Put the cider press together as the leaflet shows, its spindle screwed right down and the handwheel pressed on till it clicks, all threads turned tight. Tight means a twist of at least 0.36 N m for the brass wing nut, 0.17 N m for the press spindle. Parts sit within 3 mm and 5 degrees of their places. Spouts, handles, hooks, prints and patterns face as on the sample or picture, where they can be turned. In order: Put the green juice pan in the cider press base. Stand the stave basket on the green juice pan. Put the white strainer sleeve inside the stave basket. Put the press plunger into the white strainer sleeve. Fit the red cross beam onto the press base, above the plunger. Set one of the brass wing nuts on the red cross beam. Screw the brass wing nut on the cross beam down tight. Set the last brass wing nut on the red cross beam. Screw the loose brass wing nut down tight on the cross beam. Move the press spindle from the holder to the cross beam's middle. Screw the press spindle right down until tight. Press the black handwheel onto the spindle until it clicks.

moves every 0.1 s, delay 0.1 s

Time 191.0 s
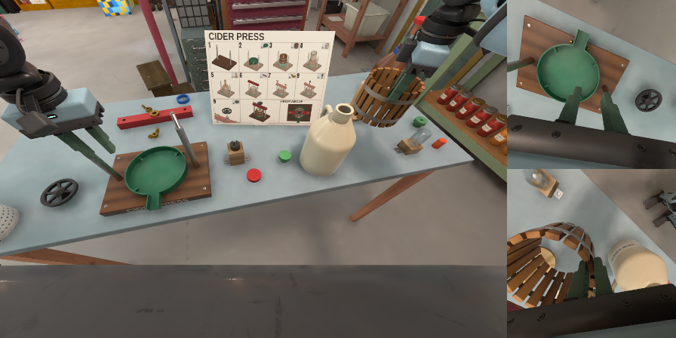C556 R586565351499600498458498409010e613523280 L414575311500600499406500465032e363514253 E500556

R485451487502498500500
R479456482501498500500e498475492
R473463477501497500500e499474491
R469471474e501480490
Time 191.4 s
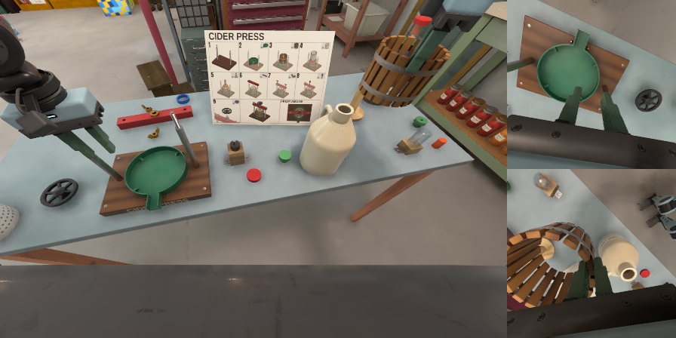C556 R579545345500600499461499408010e611514279 L414575311500600500406500465032e363514253 E500556

R469478473501498499500e500487494 L500500499
R475483478e499491496
R482488484e500493496
R490493492
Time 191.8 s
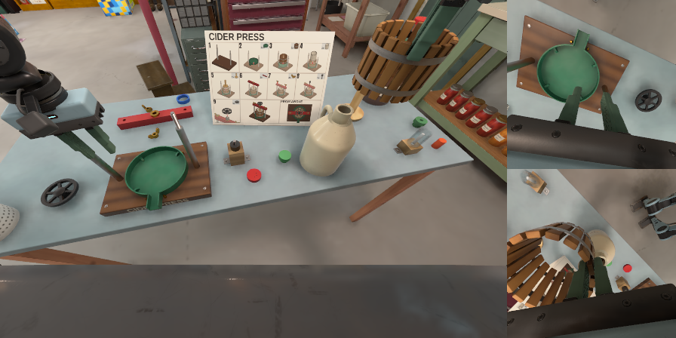C556 R567535334500600499464499407010e610507277 L414575311500600500406500465032e363514253 E500556

hold
hold
R500499500502500500500
hold
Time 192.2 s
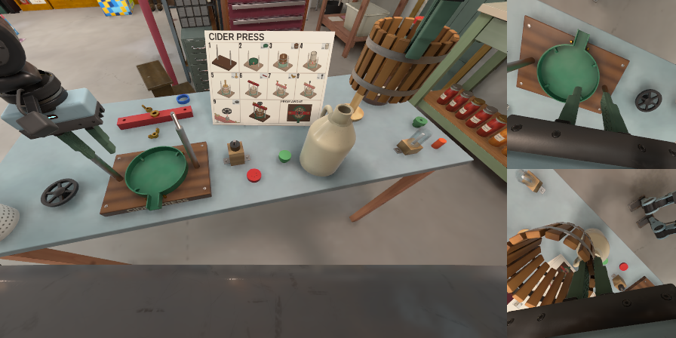C556 R565534332500600498464499407010e610506276 L414575311500600500406500465032e363514253 E500556

R500498500502500499500
hold
B500500501
B501503507
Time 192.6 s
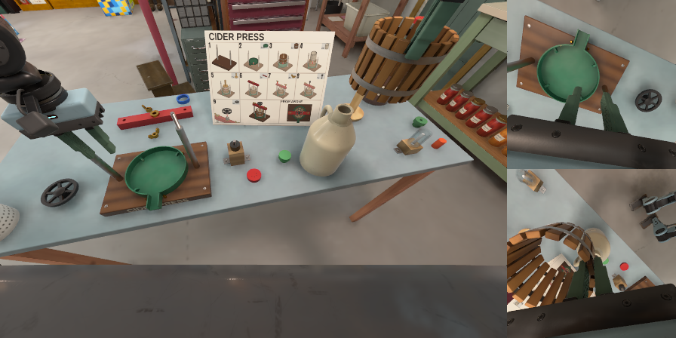C556 R565534332500600499464500407010e610506276 L414575311500600500406500465032e363514253 E500556

B501507518
B501513531
L498501500500500500500 B501518543
B501522553
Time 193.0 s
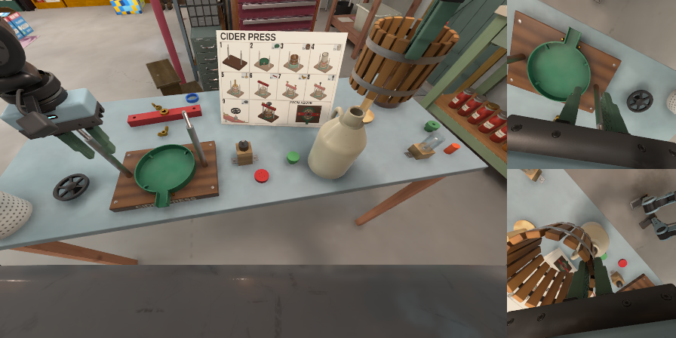C556 R564534332500600499464499407010e610506276 L413575311500600499406500465032e362514253 E500556

B501526562
L499500499 B501528569
B501530573
B501531575
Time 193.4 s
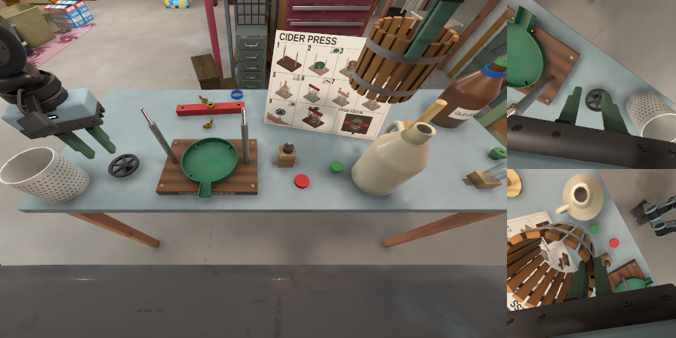C556 R564534332500600499464499407010e610506276 L414575311500600499406500465032e363514253 E500556

B501531575
B501529572
B501527567
B501524560
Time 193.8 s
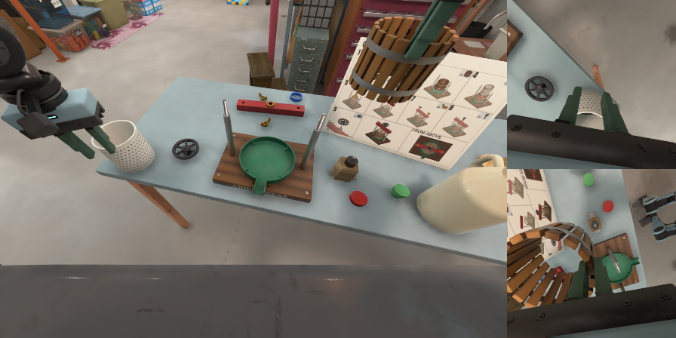C556 R565534332500600499464499407010e611506276 L414575311500600500406500465032e363514253 E500556

B501521551
B501517541
B500512529
B500506516
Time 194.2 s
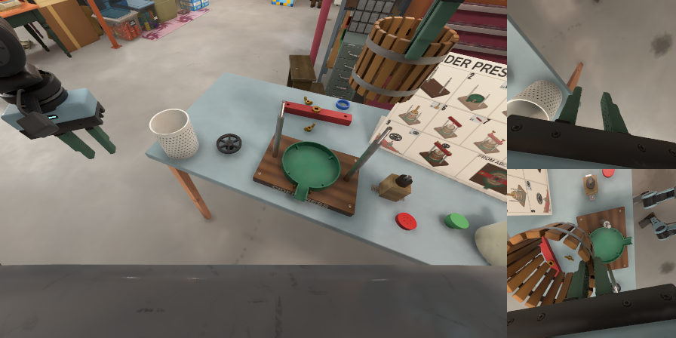C556 R565534332500600499464500407010e611506276 L414575311500600500406500465032e363514253 E500556

hold
hold
hold
hold
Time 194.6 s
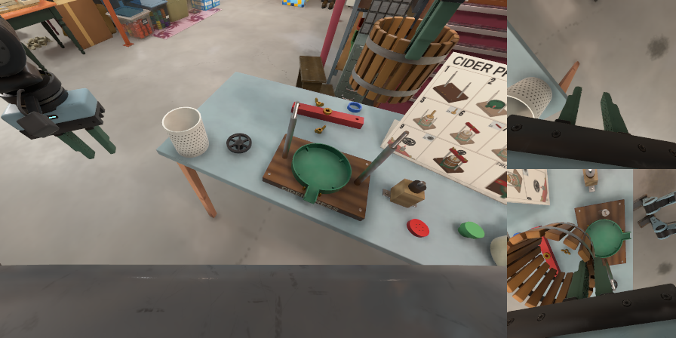C556 R565534332500600499464500407010e610506276 L414575311500600500406500465032e363514253 E500556

hold
R502509504
R506523508
R507534510501499499500
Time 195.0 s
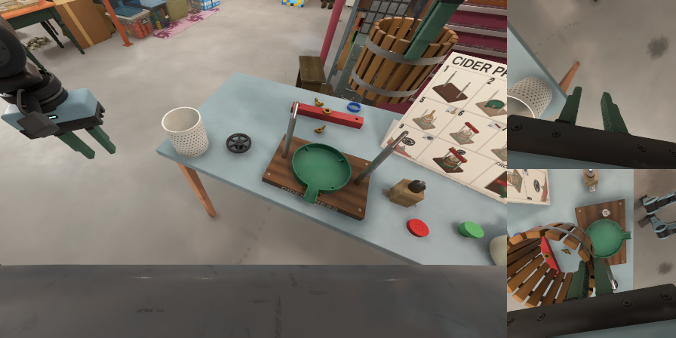C556 R565536333500600500464500407010e611507276 L414575311500600500406500465032e363514253 E500556

R503538509
R493540499501498500500e508516499
R484541487501498500500e508514498
R478539478502498499500e507512498
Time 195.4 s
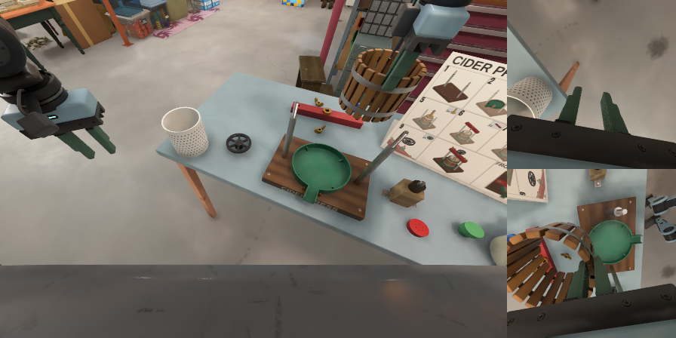C556 R565553335500600500466500406010e614515277 L414575311500600499406500465032e363514253 E500556

R474535473502498499500
R472532471501498500500
R472530471501498500500
R474526472501498499500
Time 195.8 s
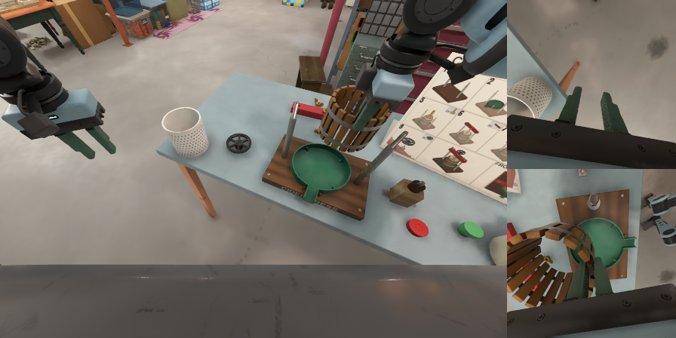C556 R556568326501600501468501405010e616521277 L414576311500600500406500465032e363514253 E500556

R477522474
R481517480501499500500e496502504
R486512485
R493505492
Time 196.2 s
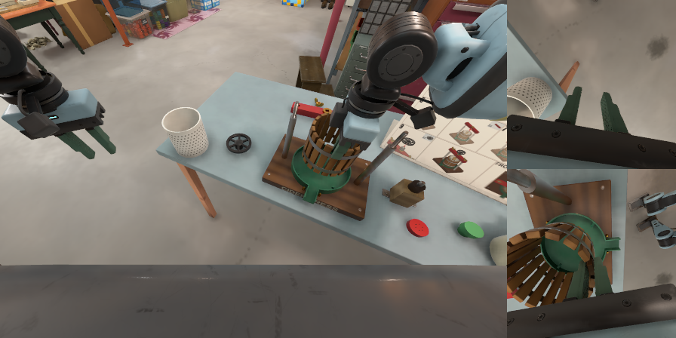C556 R545581313500600500471500404010e614524279 L414575311500600499406500465032e363514253 E500556

hold
hold
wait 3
R501497500
hold
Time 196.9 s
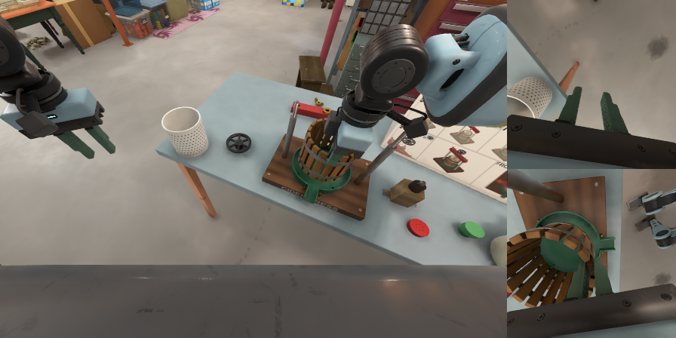C556 R543582310500600500471500404010e614524280 L414575311500600500406500465032e363514253 E500556

hold
hold
R500499500
R501501500502500500500
R501502500
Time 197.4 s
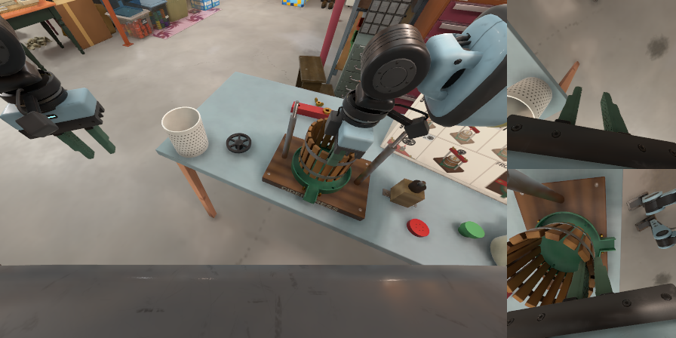C556 R543583310500600500471500404010e614524279 L414575311500600499406500465032e363514253 E500556

R501502499
R501504499
R500507500
R500508500
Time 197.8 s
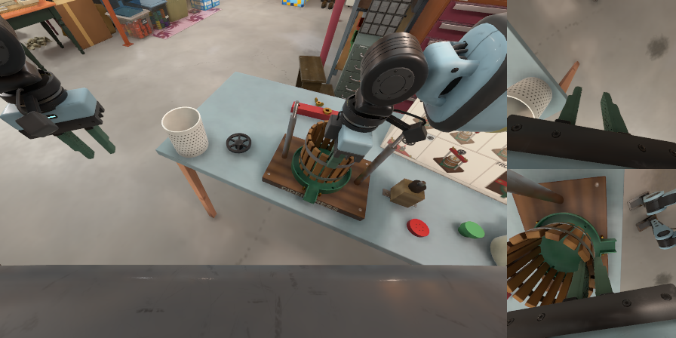C556 R544585310500600501471501404010e615526279 L414575311500600500406500465032e363514253 E500556

R500508500
R500507500
R500507500
hold
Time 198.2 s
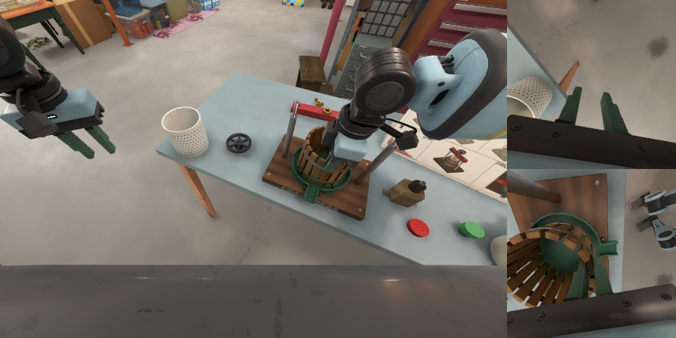C556 R543589310500600501471501404010e615528279 L414575311500600499406500465032e363514253 E500556

hold
hold
R500500501500500500540
R500500501500500500540
R500500500501500499540
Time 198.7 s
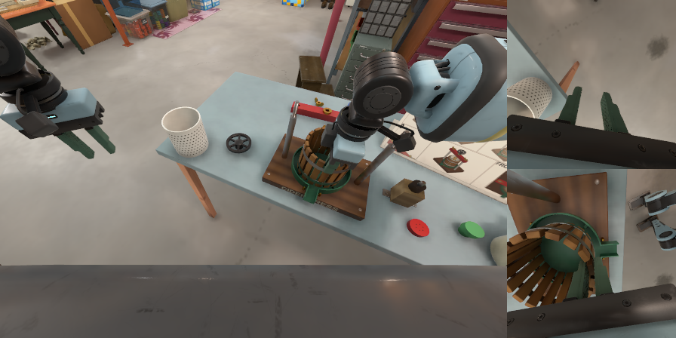C556 R543590310500600500471500404016e615529280 L414575311500600500406500465032e363514253 E500556

R500500499501499499530
hold
R500500500500500500500
R500493500 L503501506500499500500
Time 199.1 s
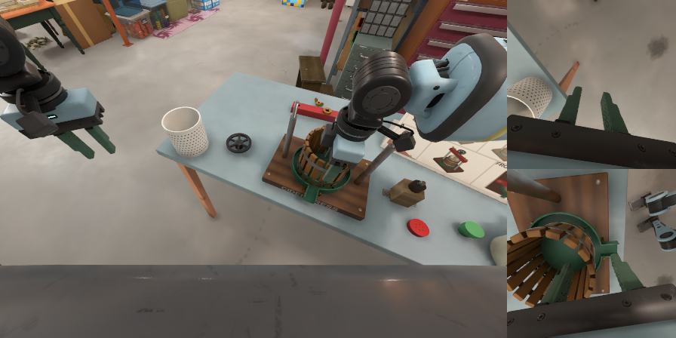C556 R543590310500600501472501404060e614528280 L414575311500600500406500465032e363514253 E500556

R500481500 L507502516500498500500
R505467502e502483495 L512503527500495500500
R514456506e508479489 L517504538500492500500
R525452510e512482485 L520505545501490500500
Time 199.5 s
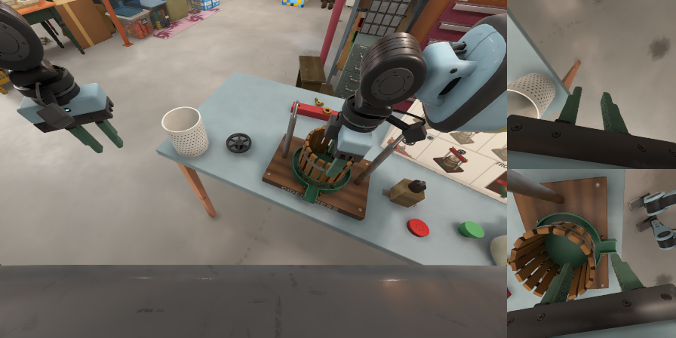C556 R544582311500600501471501404060e615525279 L417576318500600499408500461032e367512259 E500556

R535455514e514488483 L522505548501489500500
R540460516e515491482 L521505546501489500500
R544464517499500500500e513492483 L518505539500491500500
R546469519e511493485 L513503532501495499500
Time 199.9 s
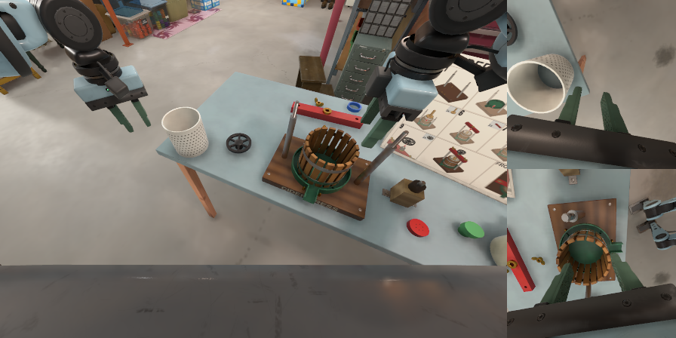C556 R558563316500600501471501404060e620519272 L425579338500600499415499447032e382511275 E500556

R547478519e509497488 L510503524
R544493518500500500500 L507501516501499500500
R537514515 L503501507
R528533512
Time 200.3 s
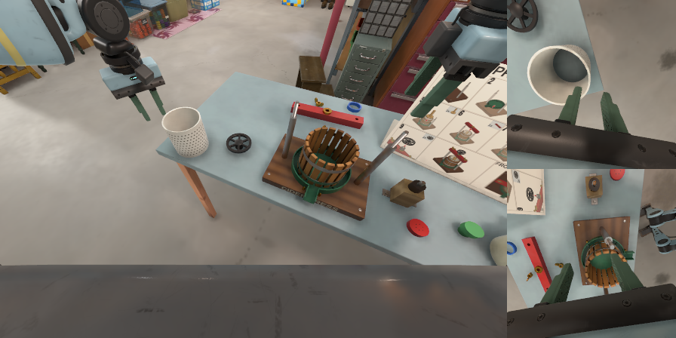C556 R578553325500600500471500404060e625518266 L430580349500600500418500443032e391512283 E500556

R517546508
R509546504e506515496
R504537502 L500499500
R501522500
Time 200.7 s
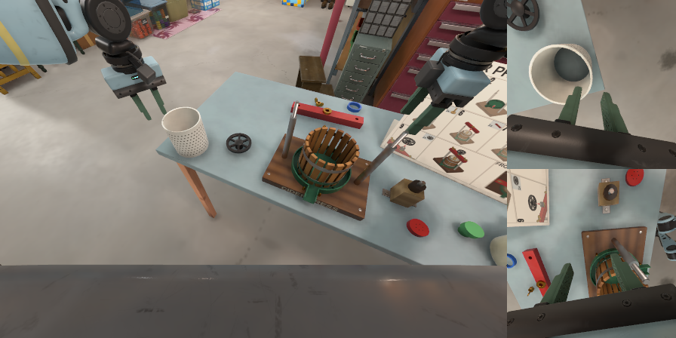C556 R586571329500600500471500404060e628525264 L430580349500600500418500443032e391512283 E500556

R500510499
hold
hold
L500511501
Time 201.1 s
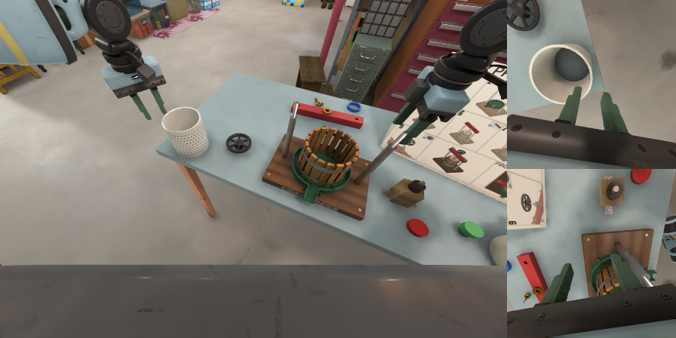C556 R587577329500600500471500404060e629527264 L430580349500600500418500443032e391512283 E500556

L501521501
L501524501
L500521500
L499517500
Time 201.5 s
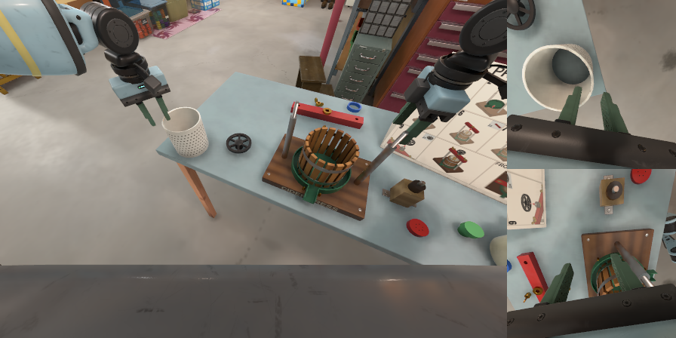C556 R587576329500600500471500404060e629527264 L431587349500600500418500443032e391515284 E500556

L500513500
L500507500
hold
hold
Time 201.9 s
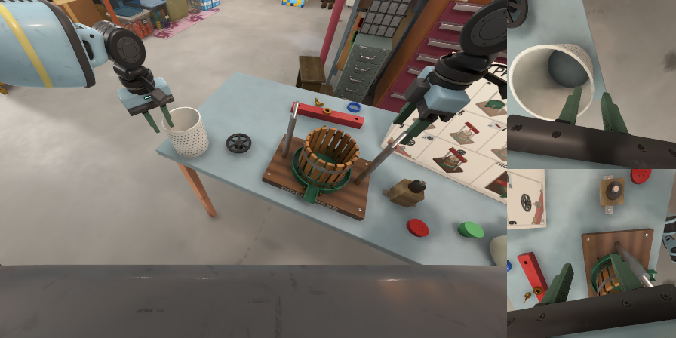C556 R587576329500600500471500404060e629527264 L430593349500600500418500443032e392517285 E500556

hold
hold
L501500500
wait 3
L500500501500500500468
hold
hold
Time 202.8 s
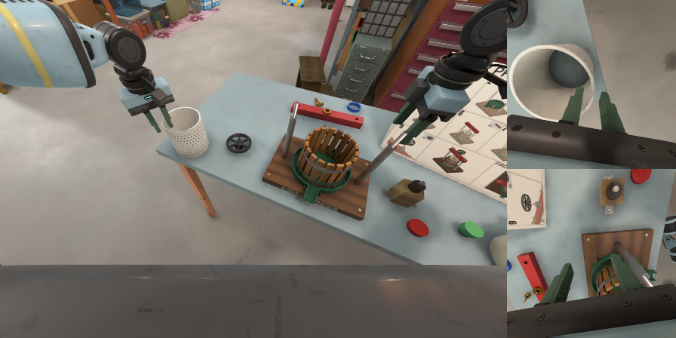C556 R587576329500600500471500404060e629527264 L430593350500600500418500443019e392517285 E500556

hold
hold
hold
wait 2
R500487501 L500489499
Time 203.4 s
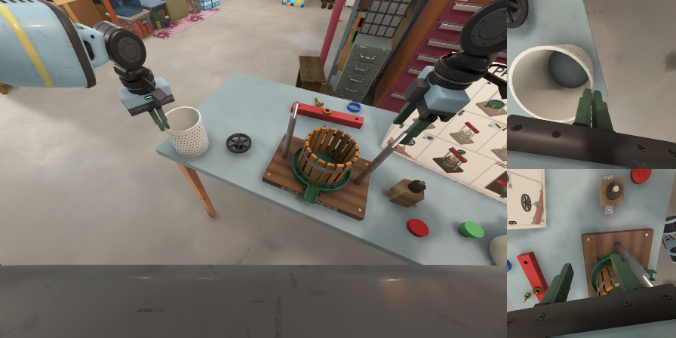C556 R587576329500600500471500404060e629527264 L431593350500600500418500443004e392518285 E500556

R500474501 L500477499
R500470499 L501464500500500500500
R500474499 L500457500
R500485500 L500452500500499500500e501483494
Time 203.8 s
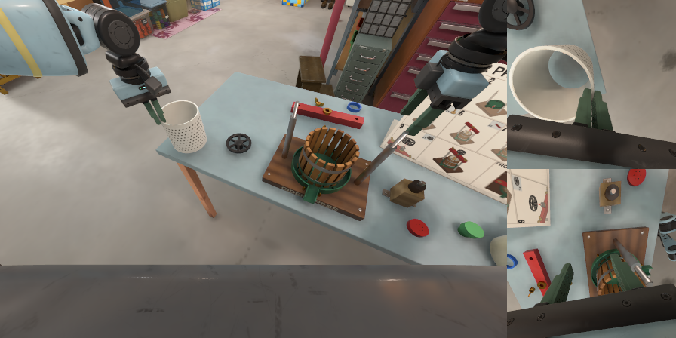C556 R587568329500600501471501404060e628524264 L431584349500600500418500443004e392513284 E500556

L500452500
R500500500 L500454500500499500500
L501457500500499500500
L500465500e504491498
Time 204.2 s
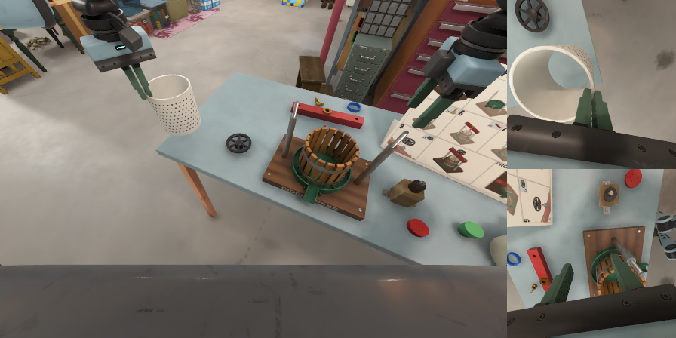C556 R587564329500600500471500404060e628523264 L430563349500600500419500442004e393506282 E500556

L500476500e501498499
L500488500e500501500
L500496500
hold
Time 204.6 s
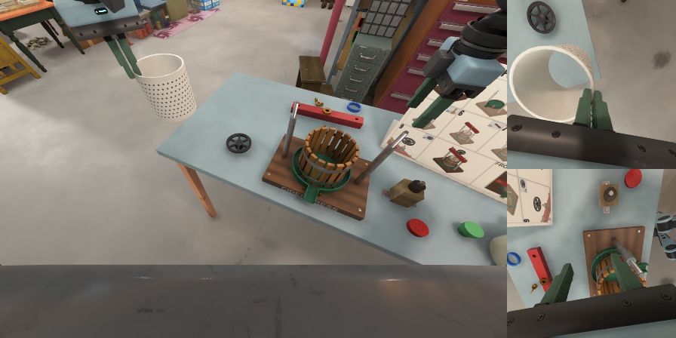C556 R587564329500600500471500404060e628523264 L431552349500600500419500441004e395503281 E500556

hold
B500498498
B501495494
B503490489
B505485483
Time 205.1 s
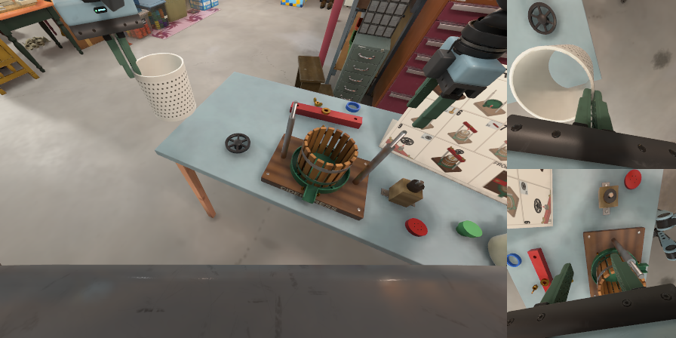C556 R587564329500600501471501404060e628523264 L431552349500600500419500441004e395503281 E500556

B507480478
B508476473
B508473468
B509469464
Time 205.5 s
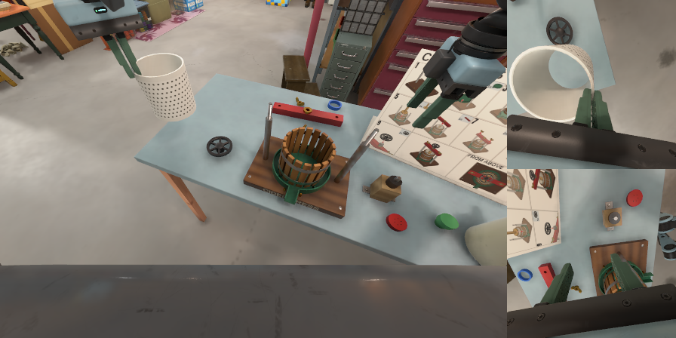C556 R587564329500600501471501404060e628523264 L431552349500600499419499442004e395503281 E500556

B510466462
B510464460
B510464458
B511464458
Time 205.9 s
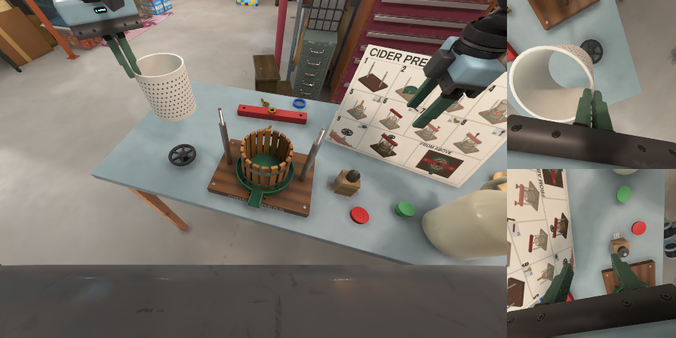C556 R587564329500600500471500404060e628523264 L431552349500600499419499442004e395503281 E500556

B511464459
B510464459
B509466461
B509469464
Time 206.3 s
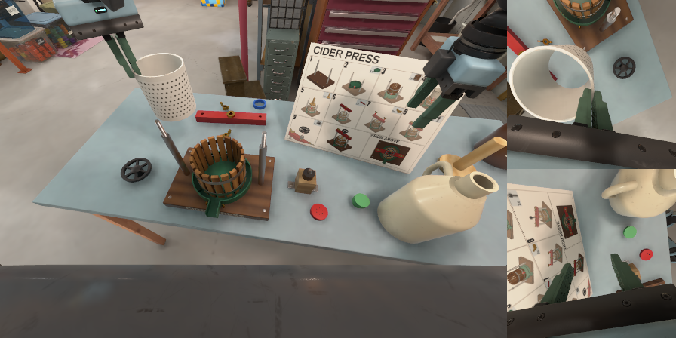C556 R587564329500600500471500404060e628523264 L431552349500600499419499441004e395503281 E500556

B509472468
B508476472
B506480477
B504484482
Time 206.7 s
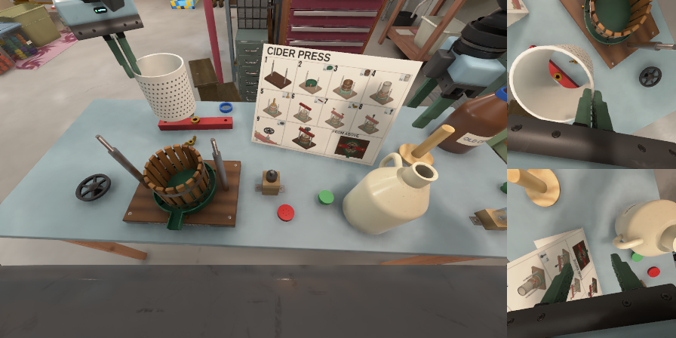C556 R587564329500600500471500404060e627523264 L430552349499600499419499441004e394503281 E500556

B503489488
B502494493
hold
hold
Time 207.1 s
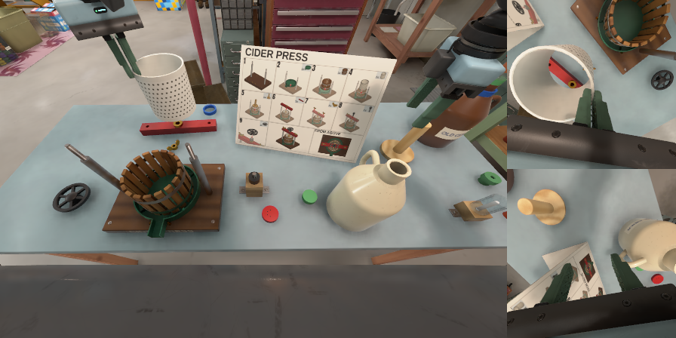C556 R586564329500600501471500404060e627523264 L430552349499600500419499441004e394503281 E500556

hold
hold
hold
hold
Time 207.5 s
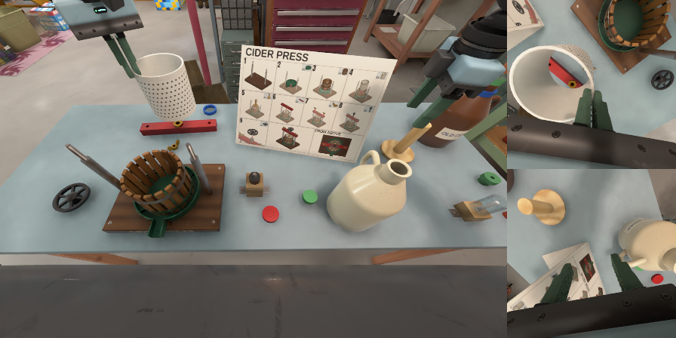C556 R587564329500600501471500404060e628523264 L431552349500600500419499441004e395503281 E500556

hold
L497492489
L495485477500499500500
L493483465501498500500
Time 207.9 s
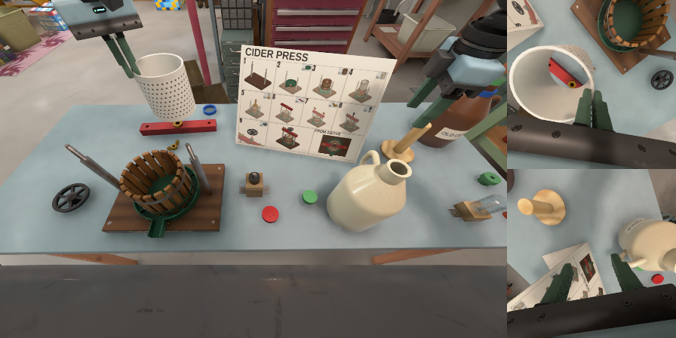C556 R587564329500600500471500404060e628523264 L430551348499600499419499442004e393503280 E500556

L493487456500498500500
L494495450500497499500
L496503447500497499500e468505470
L497510447499497500500
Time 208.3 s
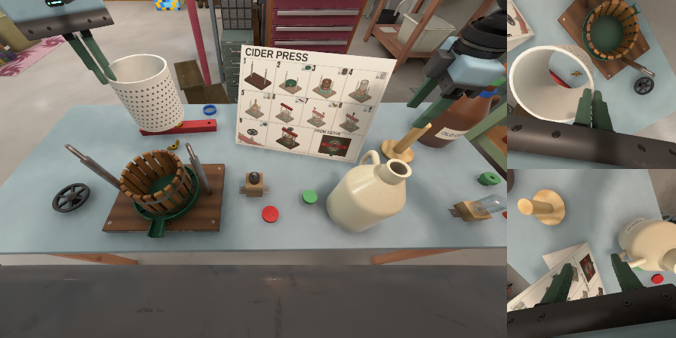C556 R587564329500600500471500404060e628523264 L428546330500600501421500439004e381499268 E500556

L497513448499497500500
L498514452
L499514457500498499500
L499511467
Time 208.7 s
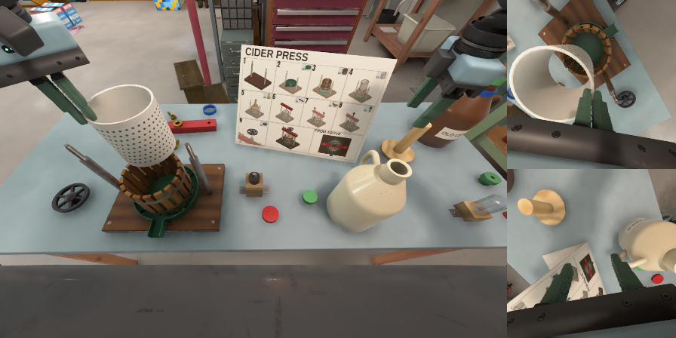C556 R587564329500600500471500404060e628523264 L426551307500600500423500436004e369503256 E500556

L499508476e490510489
L499504487
hold
hold
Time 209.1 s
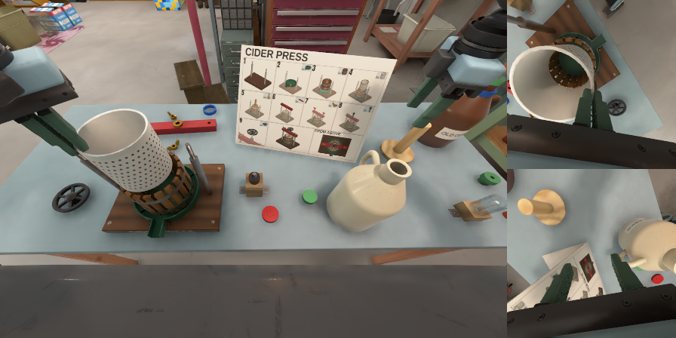C556 R587564329500600501471500404060e628523264 L426555296500600500424500435004e364507250 E500556

hold
L501501500
L502503501
L503504501501500499500
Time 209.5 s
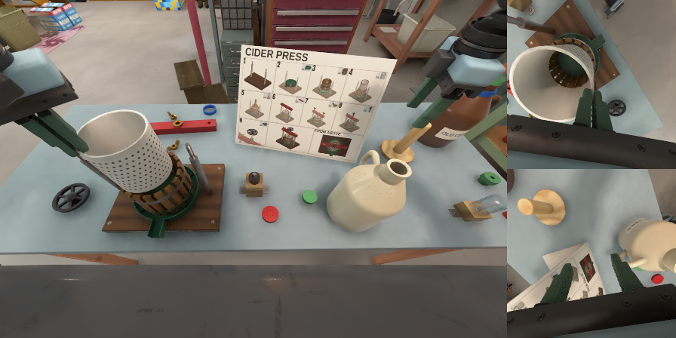C556 R587564329500600500471500404060e628523264 L426555296500600500424500435004e364507250 E500556

L502504501
L501505500
L501508500500500499500
L501509500
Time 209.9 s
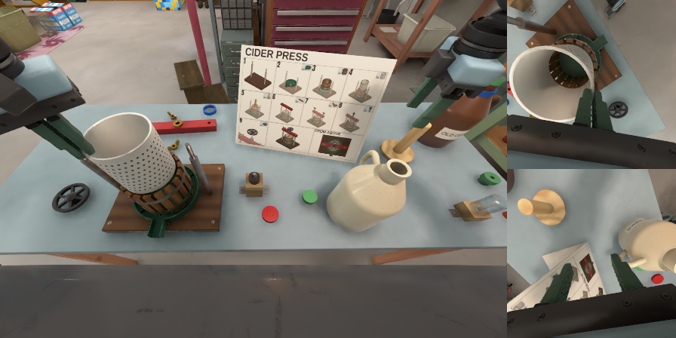C556 R587564329500600500471500404060e628523264 L427557297501600500424501435004e364507250 E500556

L500510500
L500517500
L500525500
L500529500
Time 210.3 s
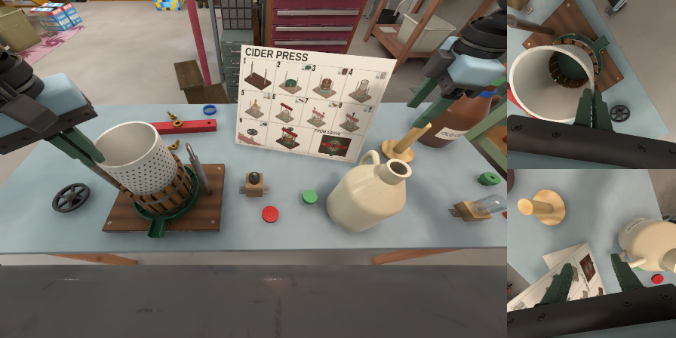C556 R587564329500600501471500404060e628523264 L427564297502600500424501435004e364509251 E500556

L501529501e498512505
L501529500
L501527500
L500521500
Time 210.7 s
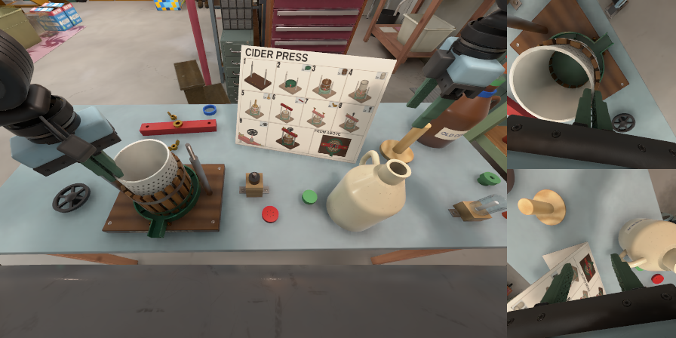C556 R587564329500600501471501404060e628523264 L427576297502600500424501435004e363514253 E500556

L500515500
L501511500
L500509500
L500505500
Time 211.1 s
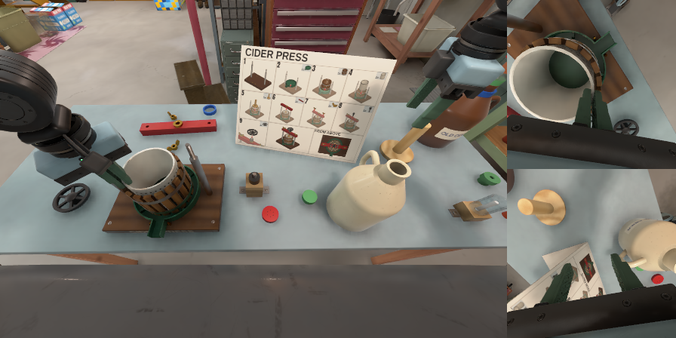C556 R587564329500600500471500404060e628523264 L427584297502600500424501435004e363516254 E500556

hold
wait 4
L499500500
hold
hold
